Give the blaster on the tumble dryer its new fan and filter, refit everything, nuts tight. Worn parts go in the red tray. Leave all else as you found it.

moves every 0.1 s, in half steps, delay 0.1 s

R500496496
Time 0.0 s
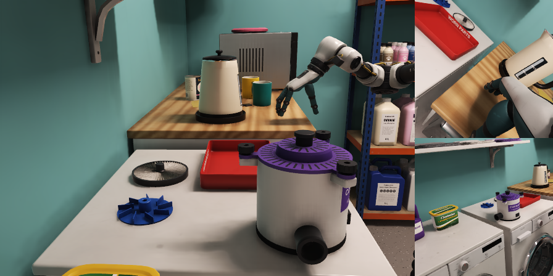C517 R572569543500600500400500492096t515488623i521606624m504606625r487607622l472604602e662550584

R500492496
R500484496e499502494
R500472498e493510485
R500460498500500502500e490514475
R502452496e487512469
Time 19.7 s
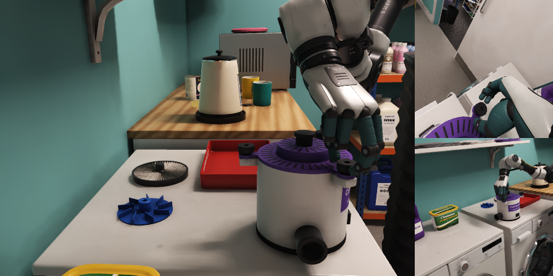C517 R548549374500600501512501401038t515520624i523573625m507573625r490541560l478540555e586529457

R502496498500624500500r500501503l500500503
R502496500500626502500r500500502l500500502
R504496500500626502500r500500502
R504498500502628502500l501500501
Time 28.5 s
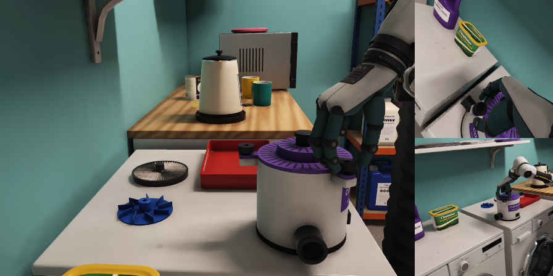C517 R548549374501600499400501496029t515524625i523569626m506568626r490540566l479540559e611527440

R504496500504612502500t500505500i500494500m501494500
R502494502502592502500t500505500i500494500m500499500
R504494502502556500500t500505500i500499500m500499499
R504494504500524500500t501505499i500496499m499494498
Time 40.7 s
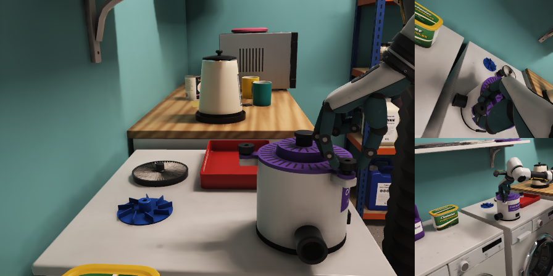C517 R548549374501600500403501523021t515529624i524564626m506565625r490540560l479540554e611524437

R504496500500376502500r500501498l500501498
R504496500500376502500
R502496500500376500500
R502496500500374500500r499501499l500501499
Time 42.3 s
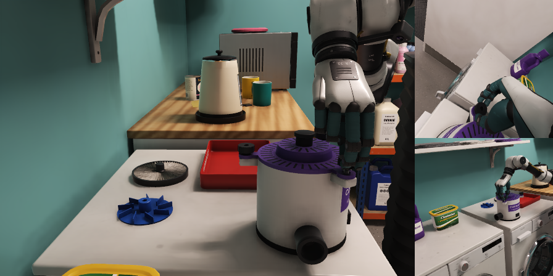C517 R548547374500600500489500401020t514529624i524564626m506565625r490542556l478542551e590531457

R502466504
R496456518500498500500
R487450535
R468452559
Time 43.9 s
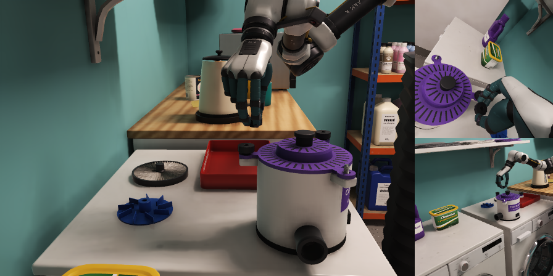C517 R517542411500600500450500413020t514529624i524564626m506565625r490542556l478542551e562518502

R463528532500540500500
R458536534502540500500
R454548538502538500500
R450562541500528500500t503515495
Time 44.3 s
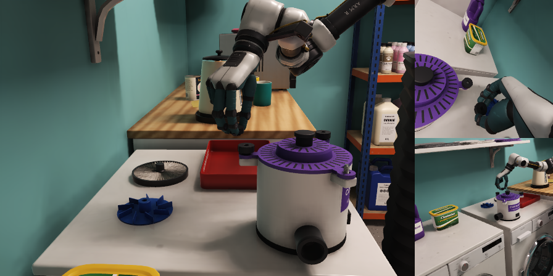C517 R509548418500600500429500430020t514529624i524564626m506565625r490542556l478542551e563519504

R448578543500518502500
R450590539
R461596532
R472598523
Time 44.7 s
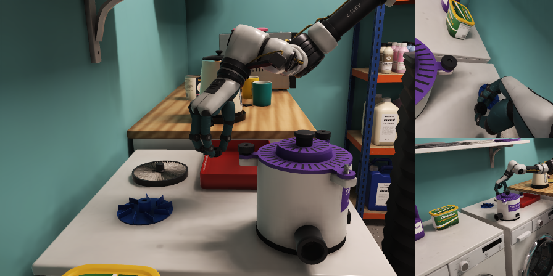C517 R499564425500600500422500438020t515529624i524564626m506565625r490542556l478542551e566522506

R483592514
R491574505
R498556502
R500540500
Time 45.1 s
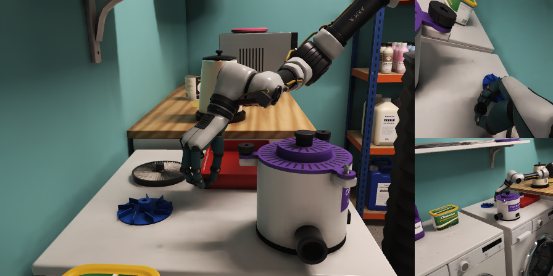C517 R495581428500600500422500438020t515529624i524564626m506565625r490542556l478542551e570527501

R502530500
R502516500
hold
hold
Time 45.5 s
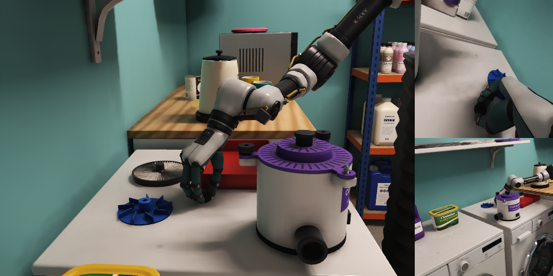C517 R495587428500600500422500438020t515529624i524564626m506565625r490542556l478542551e572529499

hold
Rt501507498i499495498m500497499
Rt499500500i500499500m500499500
Rt500498500i500502500m500502500
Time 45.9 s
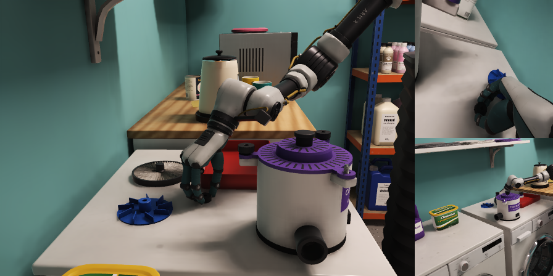C517 R495587428500600500422500438022t515528624i524564626m506565625r490542556l478542551e572529499

Rt500497500i500504500m500505500
Rt500491500i500512500m500510500r500499502l500499501
Ri500510499m500508500r500497503l500498504
Rt500495500i499505499m500504500r500499506l500499503
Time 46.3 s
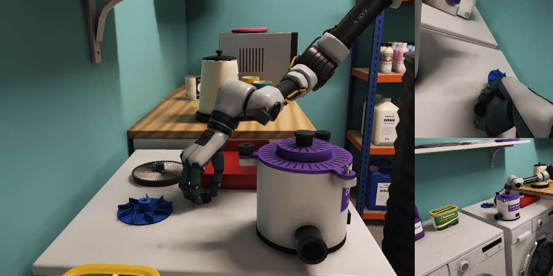C517 R495587428500600500422500438039t515520624i524574626m506574625r490541558l478540553e572529499

Rt500499500r500499504l501499506
R502492500i500499500
R502486500r500500502
R502478500r500500502
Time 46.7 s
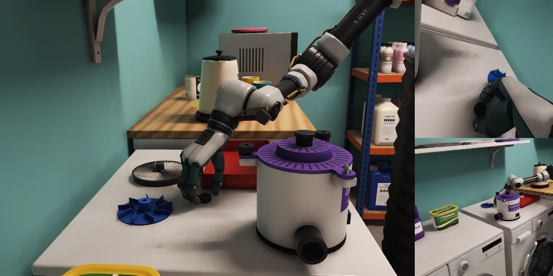C517 R495586428500600500422500438041t515519624i524574625m506575625r490540563l479539558e571528500

R504470500r500500502l500500501
R508450499r500500502
R515426495r500500502
R527404489
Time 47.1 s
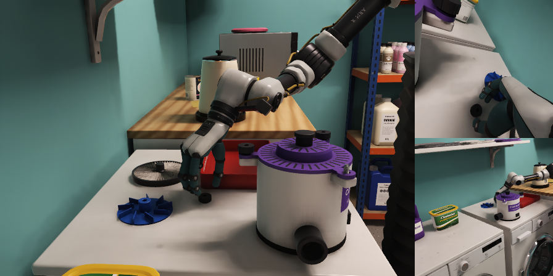C517 R496578428499600500422500438040t515519624i524574625m506575625r490540565l478539559e569526503

R546398484
R562400482500502498500
R574408479500508498500
R576418479500516498500
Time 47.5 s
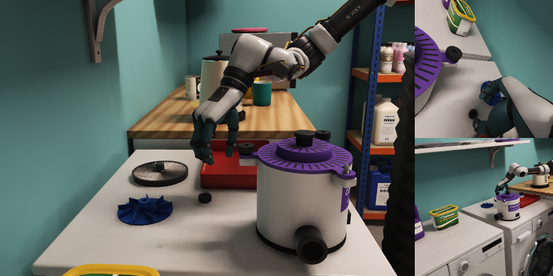C517 R506559425500600500421500439040t515519624i524574625m506575625r490540566l478539559e565521509

R574430481500528500500
R566444484500536500500
R564454484500540498500
R568454485500538498500
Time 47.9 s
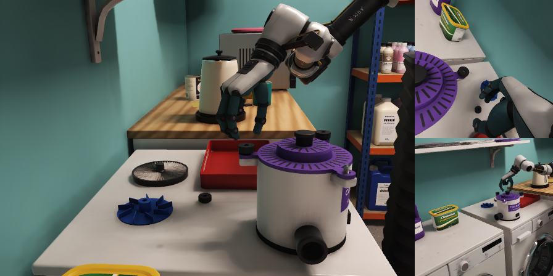C517 R519548422499600499410499457040t515519624i524574625m506575625r490540566l478539559e571528503

R580450482502534500500
R592448481502526500500
R604448480502518498500
R604454480500516498500
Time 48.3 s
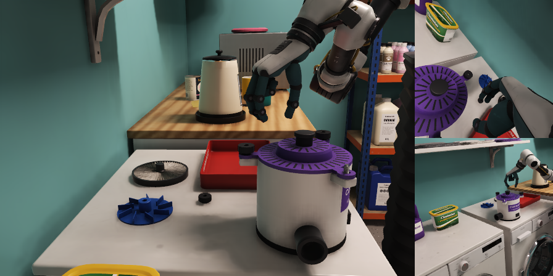C517 R535539419499600500403499474040t515519624i524574625m506575625r490540566l478539559e586538484

R598464482500518500500
R580478486502520500500
R559494490502518498500
R535508493502516498500
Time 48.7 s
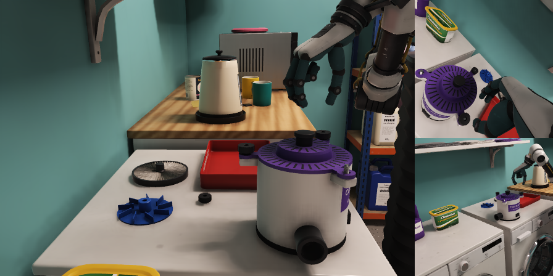C517 R550534416500600499401499487040t515519624i524574625m506575625r490540566l478539559e605542467

R516520500502512500500
R506520501500508500500
hold
R502502498
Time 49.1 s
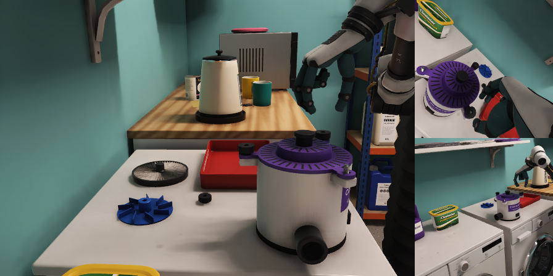C517 R552538416500600500400500493040t515519624i524574625m506575625r490540566l478539559e610542466

hold
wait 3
R502512500
R504530500
R504542500
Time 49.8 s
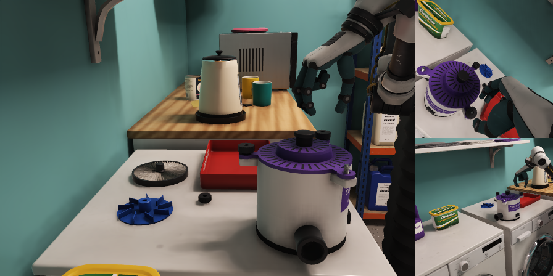C517 R552540415500600500400500493040t515519624i524574625m506575625r490540566l478539559e611543468

R504542500
R502534498
R502528500t500505500i500495500m500495500
R502514500
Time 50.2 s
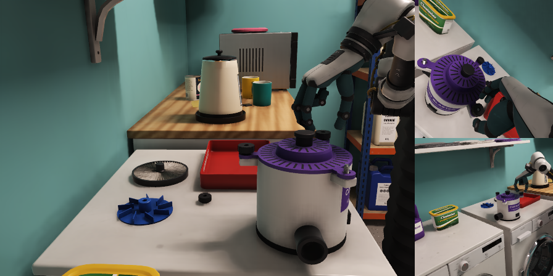C517 R552547415500600500400500493040t515519624i524574625m506574625r490540566l478539559e613545472

Ri500495500m500495500
Rt500504500i500495500m500495500
Rt500504500i500495500m500495500
Rt500504500i500495500m500495500
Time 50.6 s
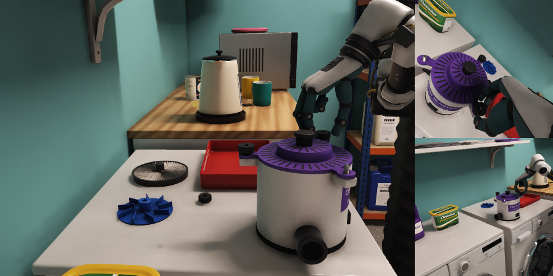C517 R552549415500600500400500493027t515525624i524567625m506567626r490540566l478539559e613545473

Rt500504500i500495500m500494500
Rt500501500i499500500m500500499
Rt501509498i499496499m500495498r500500499l500500499
R504498498t501519494i498491497m500491496r500500497l500500497
Rt502525491i498487495m499487494l501500497
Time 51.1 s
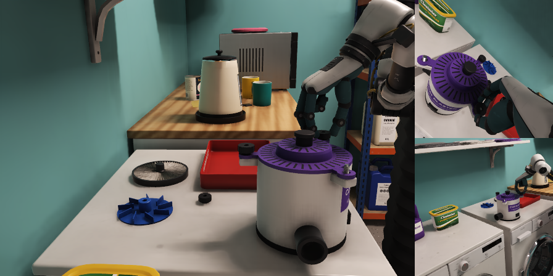C517 R552549415500600500400500493021t515529624i524564626m506565625r490540565l478539558e613545473

Rr500500497
Rt503524492i498487496m499486495r500500497l501501498
Rl501501498
R502496500500494500500m500487495r500500497l500500498
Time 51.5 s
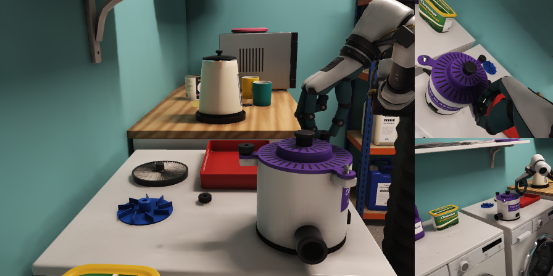C517 R552549415500600500400500493020t515529624i523564625m506564625r490540561l479540555e613545473

R504496500502484500500t503524491l500500498
R504496500500470500500r500501497l500500498
R504496500500456500500
R504496500500448500500l500501498
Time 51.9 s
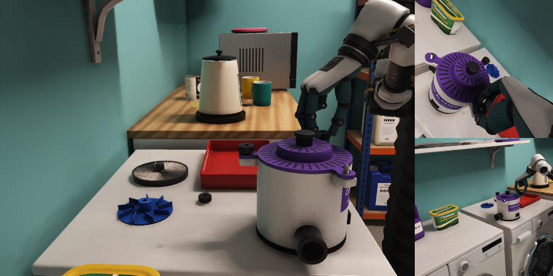C517 R552549415500600500403500475020t516529624i523564625m506564625r490541558l479540553e611546477

R502496500500442500500
R502496500500434500500t501524492r499501499
R502496498500420500500
R502496498500410500500
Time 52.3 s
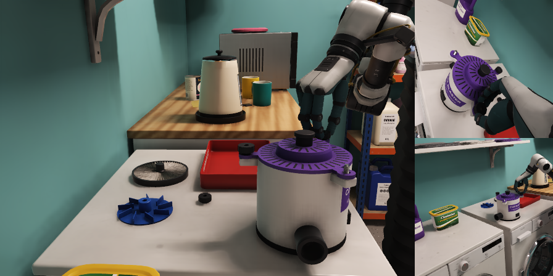C517 R552549415500600501423500437020t516529624i523564625m506564625r490541557l478541551e599544491

R502496500498404500500i499487496r500501499l500501499
R502496500498406498500
R504496500500404498500
R504498498500404498500
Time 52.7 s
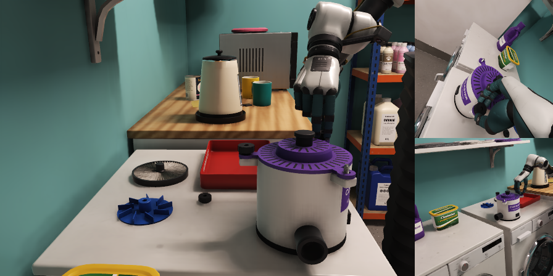C517 R552549416499600501475500403020t516529624i524564625m506564625r490542556l478542551e572527513

R504498498500400498500
R502496498498400498500
R502496498498400498500
R502496498500396500500
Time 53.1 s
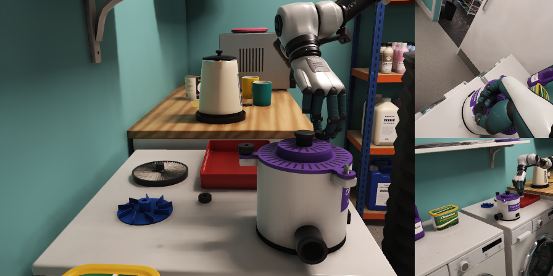C517 R552549416500600501540501408020t515529624i524563625m506564625r490542556l478542551e560514512

R502496498500390500500
R504496498500394500500
R504496498498412498500
R504496498500440500500t500513496i499494498m500494497
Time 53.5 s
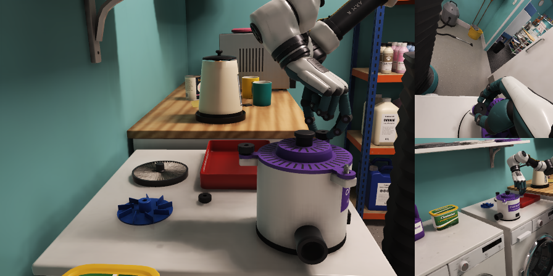C517 R552549415500600500588500452020t515529624i524563625m506563625r490542556l478542551e563521492

R504496498500470500500t500501500i500501500m500501500
R504496500500502500500t500498500i500503500m500503500
R502496500500534500500t499497500i500504500m500505500
R502498502502566502500t499493499i500509500m500509500r500499502l500499501
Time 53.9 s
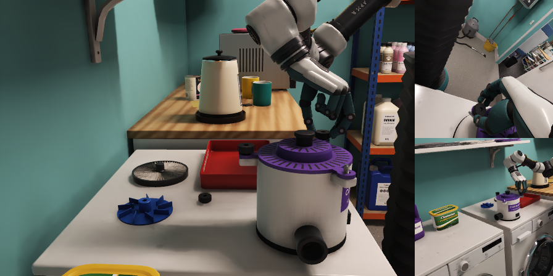C517 R552549415500600500590499457026t515525625i524566625m506566625r490542556l478542551e564521490

R502500502502592502500m500507500r500497503l501497503
R502498502500608502500t500496500r500499506l500498504
R502498500498608500500t500499500r500500504l501498504
R504496498498604500500t500501500r500500503l501500505
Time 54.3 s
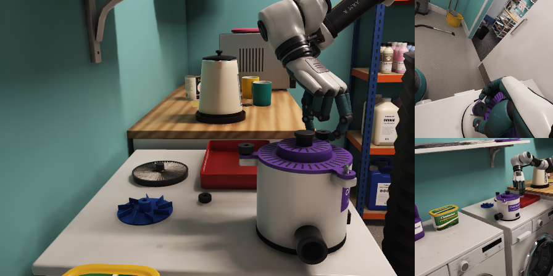C517 R552549416500600501547501411039t515519624i524573625m506573625r490540561l478539555e560515510

R504496498498602500500r500500502
R504496496498604502500r500500502
R504498496498602502500r500500502l500500502
R502498496500598502500r500500502
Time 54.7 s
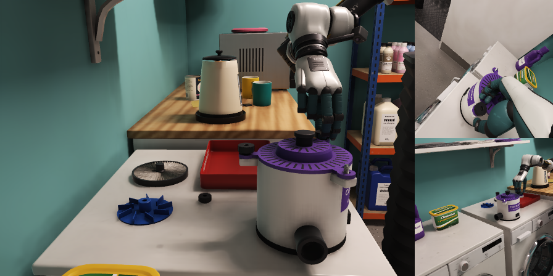C517 R552549415500600500481500402038t515520624i524573625m506573625r490540564l479539559e570523515

R500498498500596500500r500500502
R500498498502596500500
R502500498502598500500
R504500498504602500500t500504500i499495500m500495500
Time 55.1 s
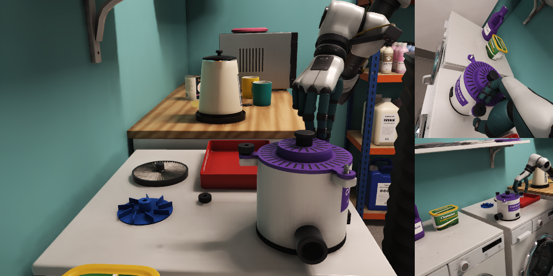C517 R552549415500600499427499432038t515520624i524573625m506573625r490540566l479539560e595543495

R504500498504610500500
R504498498504612500500t500504500i500495500m500495500
R504498498502596500500t500503500i500495500m500495500
R504498500502572500500t500503500i500495500m500495500
